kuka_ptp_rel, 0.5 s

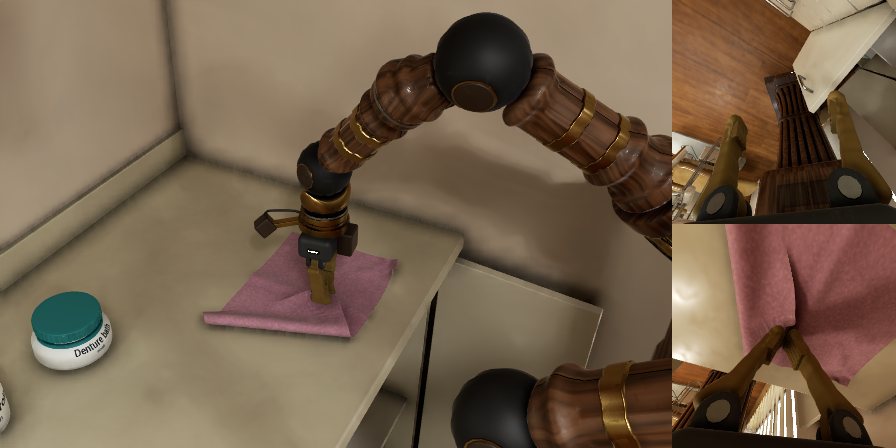R joints 131 11 -42 100 40 -41 -32, 392 -511 936, 0 0 -100, -60 -80 0, 2. L joints 142 -8 37 94 -22 -52 49, 430 -4 1034, 0 0 -100, 0 -100 0, 100. Torso joints 405. Camera 648 262 1631, -27 -77 -58, -95 32 2

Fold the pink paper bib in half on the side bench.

R: PTP_REL {A1 1.45, A2 4.68, A3 -7.40, A4 -0.52, A5 0.54, A6 -2.71, A7 4.57}
R: GRIP(0.0)
